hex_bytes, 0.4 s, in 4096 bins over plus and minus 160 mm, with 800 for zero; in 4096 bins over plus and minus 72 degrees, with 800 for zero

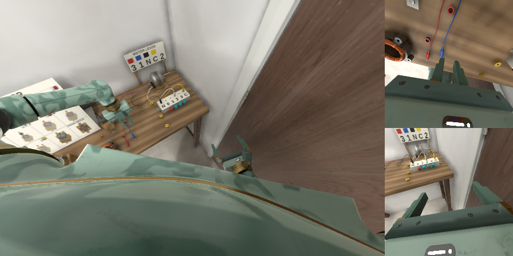R 151 543 193, -24 34 91, 94 -15 31, 110. L -331 595 311, 17 96 -23, 78 1 63, 22. Base. Camera 673, 0 90 44, 100 0 0

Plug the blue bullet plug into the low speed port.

80080080080080080000082770F9397FD739819CBF800800800
